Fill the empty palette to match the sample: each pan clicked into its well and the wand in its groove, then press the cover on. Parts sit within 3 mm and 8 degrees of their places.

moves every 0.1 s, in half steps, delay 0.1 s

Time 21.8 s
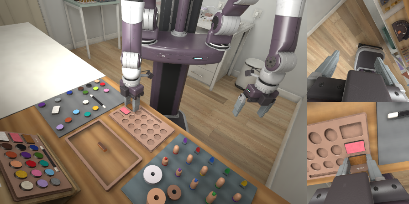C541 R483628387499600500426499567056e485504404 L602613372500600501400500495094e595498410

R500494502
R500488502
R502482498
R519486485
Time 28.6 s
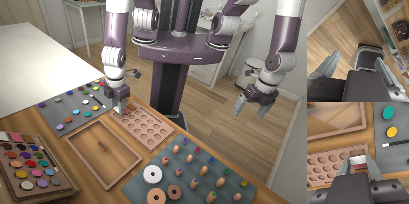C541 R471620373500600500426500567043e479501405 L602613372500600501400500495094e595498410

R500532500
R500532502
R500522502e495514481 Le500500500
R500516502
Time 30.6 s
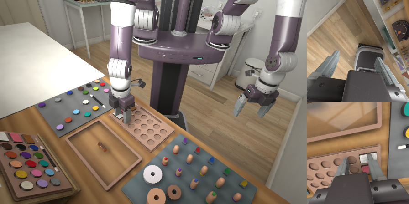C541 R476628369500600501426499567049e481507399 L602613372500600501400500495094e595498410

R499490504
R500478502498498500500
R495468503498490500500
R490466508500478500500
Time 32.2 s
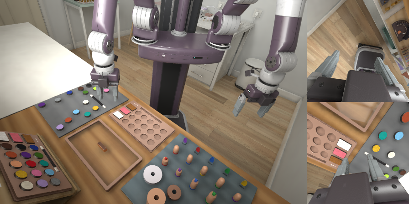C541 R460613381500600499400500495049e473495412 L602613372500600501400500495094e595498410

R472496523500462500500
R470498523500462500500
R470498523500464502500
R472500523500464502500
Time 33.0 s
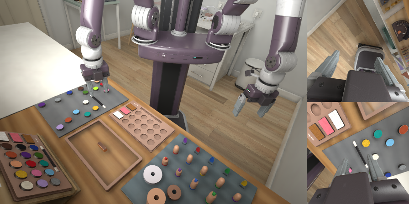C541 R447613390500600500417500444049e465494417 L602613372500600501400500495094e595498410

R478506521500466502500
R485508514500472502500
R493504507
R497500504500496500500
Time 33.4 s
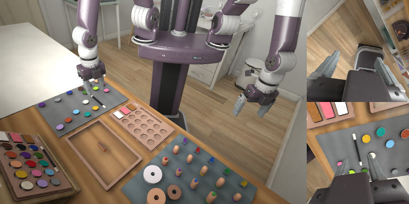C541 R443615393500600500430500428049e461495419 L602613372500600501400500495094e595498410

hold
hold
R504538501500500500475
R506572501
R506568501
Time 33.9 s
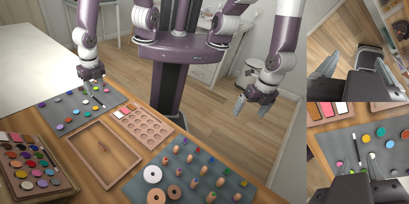C541 R443618393500600500432500427028e460497417 L602613372500600501400500495094e595498410

R502538500
hold
R502502502
hold
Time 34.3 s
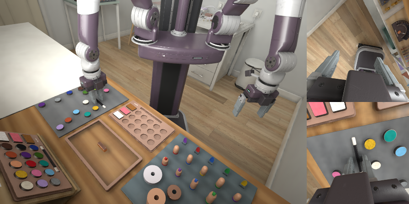C541 R444628393501600500432501427024e457505413 L602613372500600501400500495094e595498410

hold
R500498502500500500476
hold
hold
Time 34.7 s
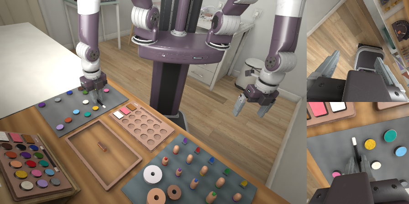C541 R444628393500600500432500427006e457505412 L602613372500600501400500495094e595498410

hold
R502496500
R502488500
R502478500
R514468498
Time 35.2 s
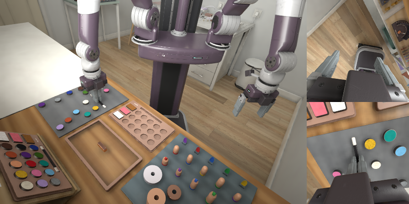C541 R444627393500600500432500427007e457504413 L602613372500600501400500495094e595498410

R532462493
R562464484
R585470476500498500500
R598476473
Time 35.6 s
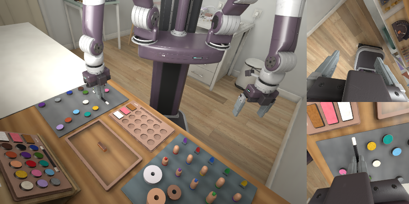C541 R450620392500600500432500427007e464498414 L602613372500600501400500495094e595498410

R602480473
R604488474500500498500
R602492473
R602498473
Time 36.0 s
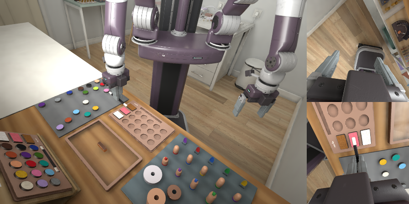C541 R471616386499600500432499426007e478495412 L602613372500600501400500495094e595498410

R605502472
R604508472
R600512473
R581518480
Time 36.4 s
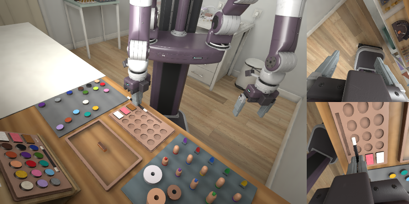C541 R492617380499600500432500426007e492496409 L602613372500600501400500495094e595498410

R557520486498498498500
R532514493
hold
hold
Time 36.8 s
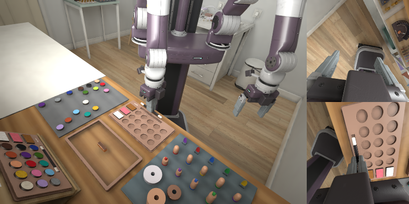C541 R505620376500600500433500426007e500500406 L602613372500600501400500495094e595498410

hold
hold
R500500500
hold
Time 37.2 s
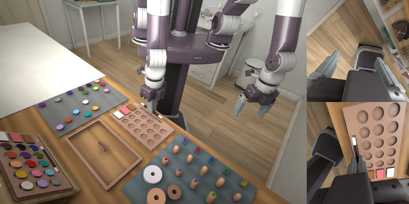C541 R505620376500600500433500426007e500500405 L602613372500600501400500495094e595498410

R498500502
hold
hold
hold
R499516504
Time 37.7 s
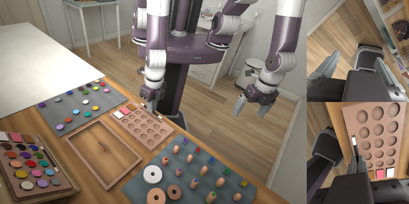C541 R505621376500600500433500426007e500500405 L602613372500600501400500495094e595498410

R501534506
R499534506
R500522502
R500514502
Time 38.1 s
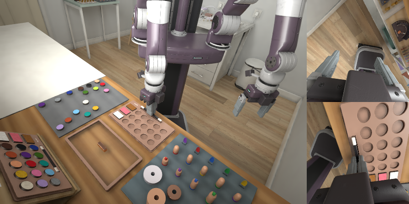C541 R505626377500600500433500426007e501504402 L602613372500600501400500495094e595498410

R500510502
hold
hold
R500498502500500500528
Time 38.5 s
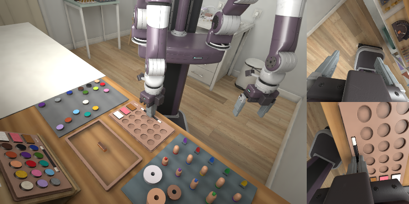C541 R505628377500600500433500426007e501506401 L602613372500600501400500495094e595498410

hold
hold
R500496502
R500488502
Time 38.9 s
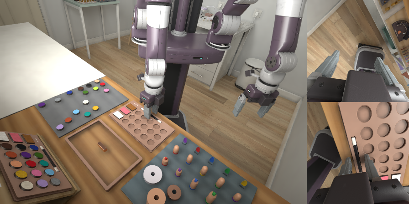C541 R505628377500600500433500426035e501506401 L602613372500600501400500495094e595498410

R498478502500502500500
R485470505500508500500
R466466510500512500500
R438466518500516500500
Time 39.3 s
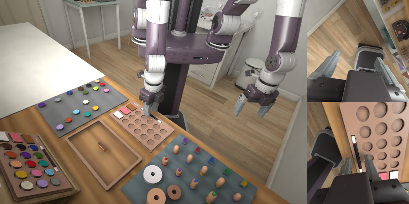C541 R504624377500600500431500427035e500503403 L602613372500600501400500495094e595498410

R412470525500520500500
R397476529500522500500
R395480528502522502500
R394482528502522502500
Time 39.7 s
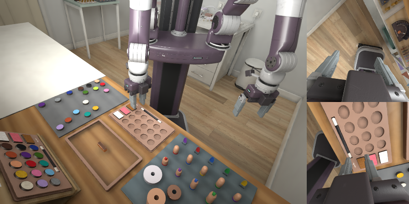C541 R490619381501600499424500436035e488497409 L602613372500600501400500495094e595498410

R393484530502522502500
R393488532500522502500
R395492530500522502500
R393494530500522502500
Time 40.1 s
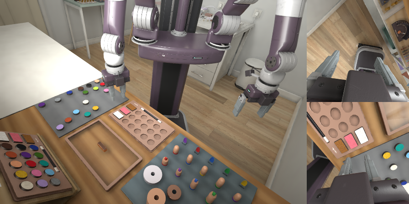C541 R466615387501600500413501450035e475494414 L602613372500600501400500495094e595498410

R391496530502522502500
R393500530502520502500
R393502530502522502500
R393504530502522502500
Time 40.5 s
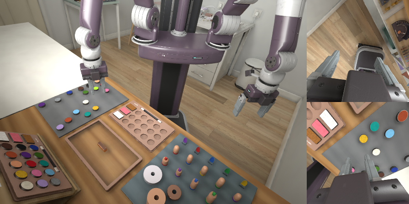C541 R444615393501600500407501464035e462495419 L602613372500600501400500495094e595498410

R391506530502522502500
R393510530500522502500
R397512529499522504500
R415516524501518504500
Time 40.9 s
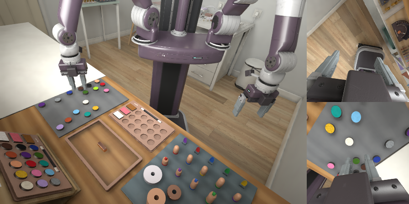C541 R422616399501600500402501479035e449500423 L602613372500600501400500495094e595498410

R440518518502516502500
R468512511
hold
hold
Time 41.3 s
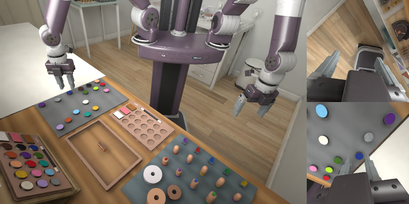C541 R408620403501600500401501490035e441505425 L602613372500600501400500495094e595498410

hold
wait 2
R502498500
hold
hold
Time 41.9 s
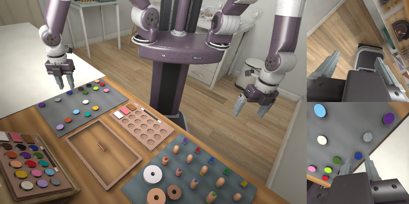C541 R408620402500600500401500490035e441505425 L602613372500600501400500495094e595498410

hold
R502518502
R502536502
R502536502
R500522500
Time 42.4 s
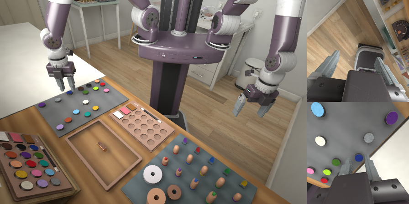C541 R408624403500600500401500490035e439508424 L602613372500600501400500495094e595498410

R502510502
R502502502
hold
hold
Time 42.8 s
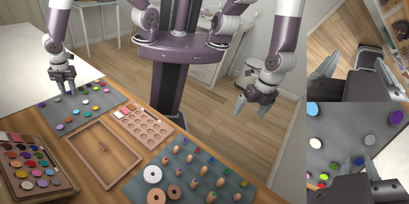C541 R408627403500600500401500490035e438511423 L602613372500600501400500495094e595498410

R500498500500500500465
hold
hold
hold
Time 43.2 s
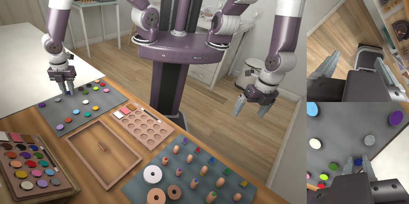C541 R408627402500600500401500490024e438511423 L602613372500600501400500495094e595498410

R502492502
R502482502
R510474500
R523466496
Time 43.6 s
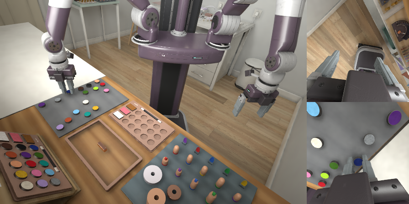C541 R408625402500600500401500490024e439510424 L602613372500600501400500495094e595498410

R547466488
R575468479500500500500
R596476472
R605478472
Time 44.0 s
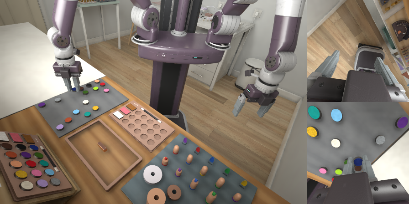C541 R420619399499600500400499490024e446503423 L602613372500600501400500495094e595498410

R605482472
R605486472
R605490472
R605492472
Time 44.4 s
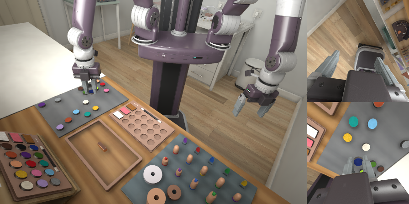C541 R441616393499600500401499490024e459497419 L602613372500600501400500495094e595498410

R606496472
R604500472
R605502470
R604506472
